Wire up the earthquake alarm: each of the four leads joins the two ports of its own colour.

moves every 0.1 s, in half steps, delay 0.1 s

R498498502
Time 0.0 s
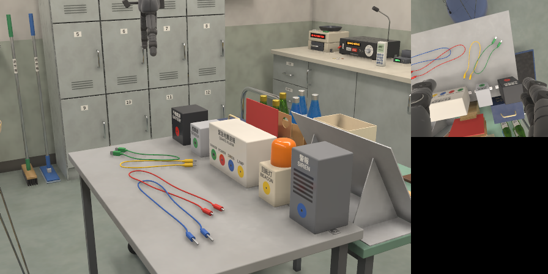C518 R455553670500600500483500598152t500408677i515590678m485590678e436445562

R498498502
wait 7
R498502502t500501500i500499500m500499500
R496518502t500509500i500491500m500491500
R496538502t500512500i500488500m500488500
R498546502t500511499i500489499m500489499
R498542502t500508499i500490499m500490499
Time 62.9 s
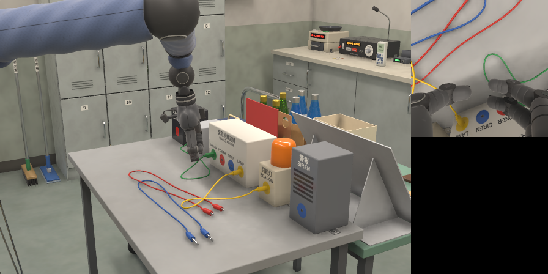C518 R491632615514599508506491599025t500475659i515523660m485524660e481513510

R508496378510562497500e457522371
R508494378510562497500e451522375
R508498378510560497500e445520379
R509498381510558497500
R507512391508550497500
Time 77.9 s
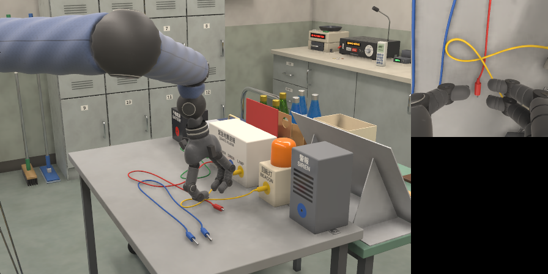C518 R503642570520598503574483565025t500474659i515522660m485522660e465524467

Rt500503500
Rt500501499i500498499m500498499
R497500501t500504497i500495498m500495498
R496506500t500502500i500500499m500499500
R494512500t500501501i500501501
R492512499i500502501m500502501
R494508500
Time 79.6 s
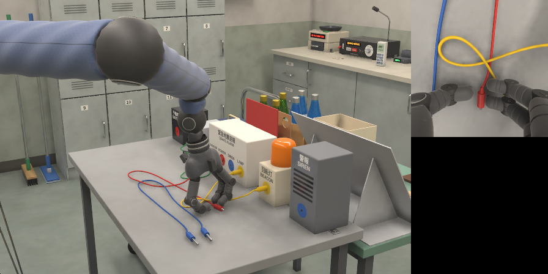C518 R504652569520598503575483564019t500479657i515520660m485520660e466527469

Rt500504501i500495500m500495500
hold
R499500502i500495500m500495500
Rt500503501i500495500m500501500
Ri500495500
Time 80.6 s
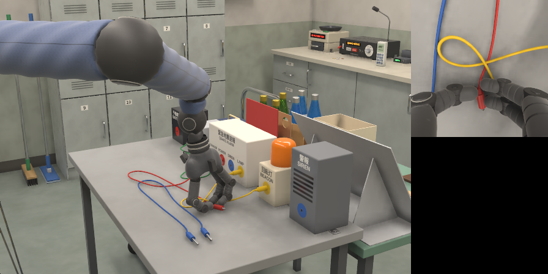C518 R504652569520598503575482564006t500486658i515510661m485519660e466527469

Ri500494499
Rt500504498i500496497m500496498
Rt500509495i500494495m500492496
Rt500508496i500495496m500493497
R495486502
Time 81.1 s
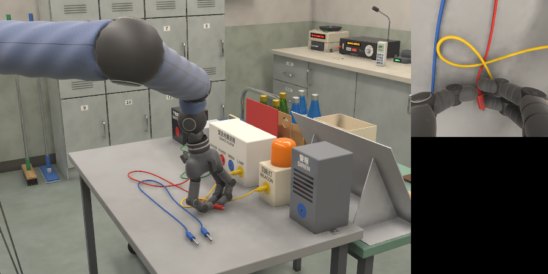C518 R504652569520598503575482564004t500486657i515506660m485518660e466527469

R495464502500498500500t500508496i500494496m500493497
R475448497499494502500
R441444485493488506500t500509495i500493496m500492497
R407450478490482509500e486480481
R390454478487478510500t500510495i500492496e488478482
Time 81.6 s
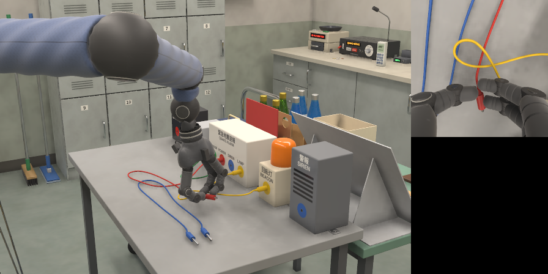C518 R496643567518598502571486569002t500487658i515506660m485517659e464525465

R381460491487474512500t500510494i500492495m500491496e499478502
R382462515487470512500t500511494i500491495e517476533
R397464554487466510500i500490494m500490495e540472568
R419470590491466507500t500512493e556474602
R441478614494468504500m500489496e561474628
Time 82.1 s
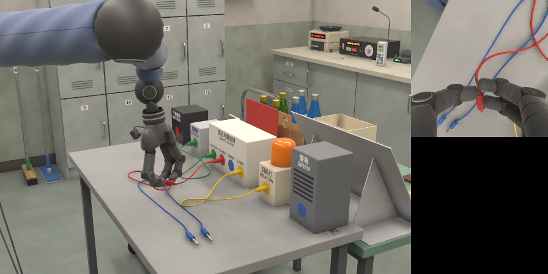C518 R468633571511599496552498586002t500487658i515506660m485516659e466518470

R459482626497472503500t500513492i500489493m500489495e556476634
R467484627499474502500e546482633
R469486627502474501500t500512493i500490494m500490496e537488629
R469486627502472501500e530488626
R471484626502472501500t500511494i500491495m500491496e521488625
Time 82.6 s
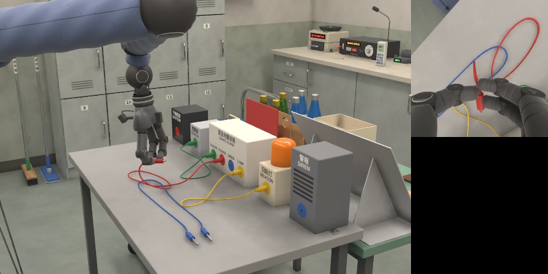C518 R459629604510599497529500596001t500487658i515506660m485516660e480511507

R473484627500474500500e517490625
R475488628500474500500t500512492i500489493m500490495e511494625
R475494628502474501500t500511493i500490494m500491496e499470622
R480496626503474499500e491462619
R484496623503474499500t500515491i500487492m500488494e487474613
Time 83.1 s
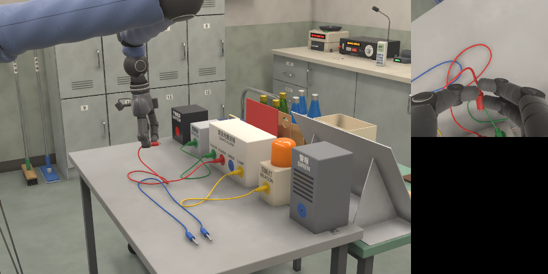C518 R453628637510599499505501600001t500487659i515506661m485516660e484506542

R487504626502474501500t500517489i500485491m500486493e489502608
R490510627502474501500t500518488i500484490m500485492e480488610
R494510624503474499500t500518487m500484492e470472613
R494510624503474499500t500519487i500484489e471488605
R495512625503474499500i500483489e473510601
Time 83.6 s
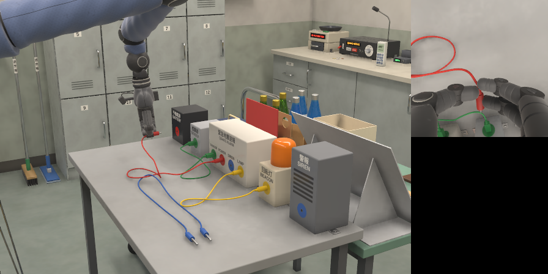C518 R451630670510599501481501598000t500488659i515505661m485516660e478499575

R497516626503474499500t500520486m500483491e471522600
R497514628503472499500e464520602
R499516622503474499500t500521485i500482488m500482491
R510524605503480499500
R524532581503486499500t500522484i500481487m500482490
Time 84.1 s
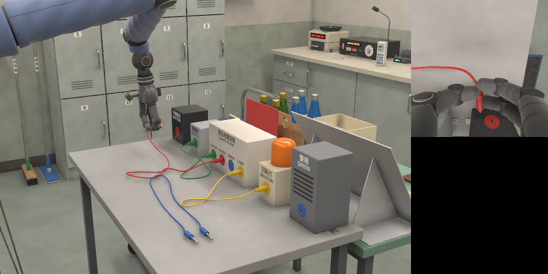C518 R450634703509600504459500591000t500488659i515505661m485515660e469502602

R533536547m500481490e494550530
R530530523t500523483m500481489e501542513
R519516506e503524503
Rt500521485i500482488m500483491e502510501
R498498499501500498500t500518488i500484490m500485492
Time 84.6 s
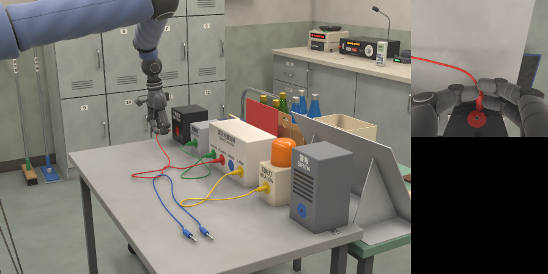C518 R456642712509600505455500589000t500488659i515505661m485515660e466510611

Rt500515490i500487492m500488494
Rt500512492i500489493m500490495
R498498499
R499500497
hold
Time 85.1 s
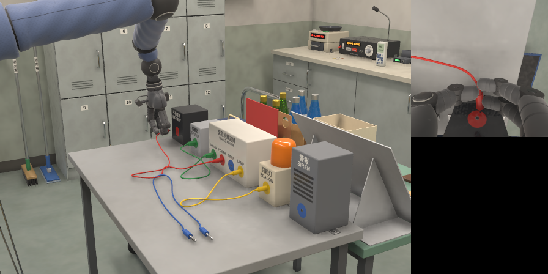C518 R456642712509599505455500589000t500487659i515505661m485515660e466511610

hold
hold
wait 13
R506498507499508504500
R515498512497516507500
R520500514496518509500
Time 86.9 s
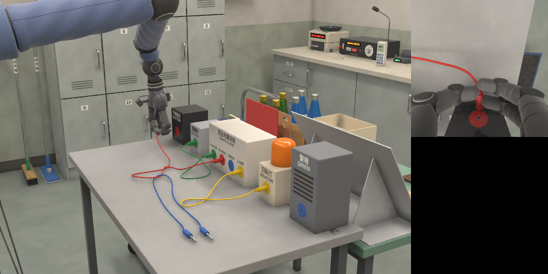C518 R458642712508600504458500591000t500487659i515505661m485515660e466511610

R519500512495516507500
R513502510497510503500
R508504507
R507502505
R507498505
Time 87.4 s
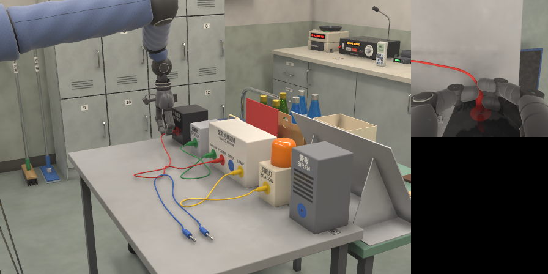C518 R462643715504600501467500594000t500487659i515505661m485515660e465515613

R505498504
Rt500515490i500487492m500488494
Rt500517489i500485491m500486493
Rt500519487i500484489m500485492
Rt500522484i500481487m500482490
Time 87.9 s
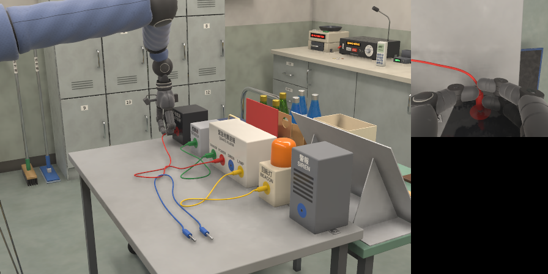C518 R462643715504600501467500594000t500488659i515505661m485515660e465515614

R507496505501498496500t500524481i500480485m500480488
R512496507504496495500t500524482
R514496508505494493500
R517496507505494493500
R512496507i500480486
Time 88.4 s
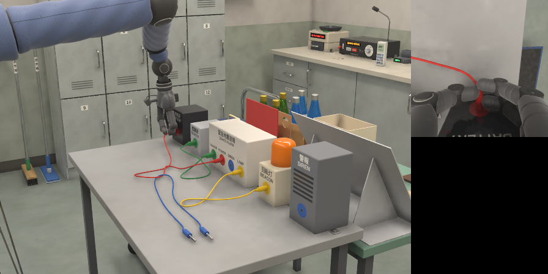C518 R464643716507600503464499593000t500488659i515505661m485515660e465515613

R509496506
R503496503
R498496499
R496496499
R494496498
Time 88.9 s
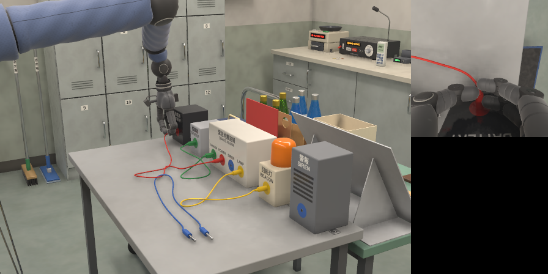C518 R464643716508600504463499593000t500488659i515505661m485515660e466515612

R496496500
R499496502t500521485i500482488m500482490
Rt500518487i500484490m500485492
Rt500515490i500487492m500488494
Rt500516489m500487493
Rt500518488i500485490m500485492
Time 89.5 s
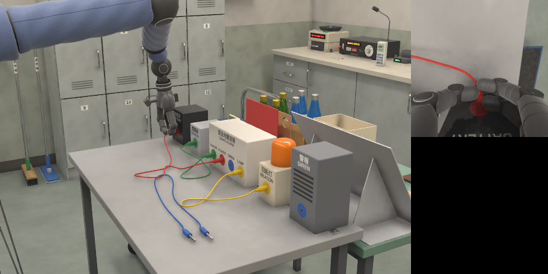C518 R464643716508600504463499593000t500488660i515505661m485515661e466515612

Rt500519486i500484489m500485491
Rt500512491i500492493m500490494
Rt500498497i500506497m500500497
Rt500489499i500516499m500507499
Rt500488500i500518500m500509500
Rt500489501m500508501
Rt500496500i500506500m500504500
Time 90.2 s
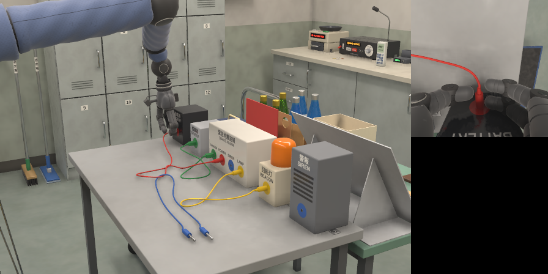C518 R464643716508600504463499593021t500477659i515520660m485521660e466514612

Ri500501500m500501500
R496494500
R487476495
R474458485e502474490
R459448462498504499500e508464473
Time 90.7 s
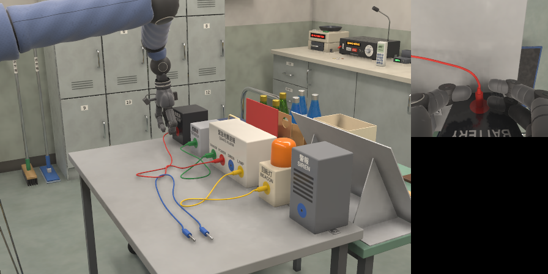C518 R463640715508600504463499593026t500475658i515523660m485524660e466513612

R455452435498510499500e518466455
R478470403497520501500e533482429
R508486383495528502500e539492412
R526498375494532504500e540500404
R529500374494532504500e537500401
